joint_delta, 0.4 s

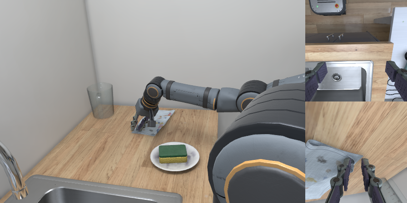R joints 57 16 36 1 -64 52, 753 -423 31, 47 -23 -85, 81 50 31, 21. L joints -2 133 119 129 -69 22, 402 338 236, 0 0 -100, 0 100 0, 106. Torso joints 749. Camera 440 455 546, 24 -88 -40, -97 -24 -6

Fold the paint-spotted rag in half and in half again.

R476514500565629718500
